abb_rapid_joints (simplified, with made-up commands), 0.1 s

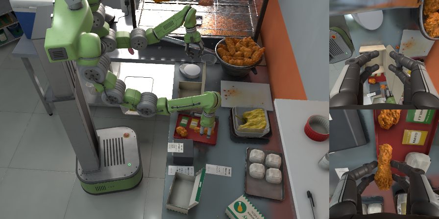R joints 15 21 31 56 127 139 44, 584 -327 83, 0 0 -100, 37 93 0, 25, tips 18 -21 144, 18 20 145, -18 24 145, -18 -28 146. L joints -4 16 60 48 132 146 -65, 621 112 238, 19 -20 -96, 94 -25 24, 23, tips 18 19 146, 18 -19 147, -18 -19 146, -18 19 147. Torso joints 660. Base. Camera 225 -1218 1391, 10 63 -77, 99 -16 -1
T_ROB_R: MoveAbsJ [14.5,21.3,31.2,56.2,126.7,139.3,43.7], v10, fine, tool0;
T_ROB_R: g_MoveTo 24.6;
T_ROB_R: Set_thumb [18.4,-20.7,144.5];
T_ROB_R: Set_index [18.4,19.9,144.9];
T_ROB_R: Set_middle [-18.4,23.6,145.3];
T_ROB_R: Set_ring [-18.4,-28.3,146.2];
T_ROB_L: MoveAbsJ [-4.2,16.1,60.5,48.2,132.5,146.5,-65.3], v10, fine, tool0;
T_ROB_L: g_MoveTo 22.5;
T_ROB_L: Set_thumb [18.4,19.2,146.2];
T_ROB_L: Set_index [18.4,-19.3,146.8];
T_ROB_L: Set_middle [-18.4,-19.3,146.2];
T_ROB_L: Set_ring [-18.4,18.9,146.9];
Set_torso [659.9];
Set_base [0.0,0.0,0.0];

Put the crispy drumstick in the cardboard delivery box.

T_ROB_R: MoveAbsJ [14.2,20.1,32.0,57.2,126.5,140.0,43.8], v50, fine, tool0;
T_ROB_R: g_MoveTo 9.6;
T_ROB_R: Set_thumb [18.4,-20.7,144.6];
T_ROB_R: Set_index [18.4,14.8,143.2];
T_ROB_R: Set_middle [-18.4,15.6,143.2];
T_ROB_R: Set_ring [-18.4,-16.9,143.5];
T_ROB_L: g_MoveTo 22.9;
T_ROB_L: Set_thumb [18.4,18.8,145.8];
T_ROB_L: Set_index [18.4,-19.6,146.3];
T_ROB_L: Set_middle [-18.4,-19.6,146.3];
T_ROB_L: Set_ring [-18.4,18.7,146.3];
Set_base [0.0,-0.1,0.0];
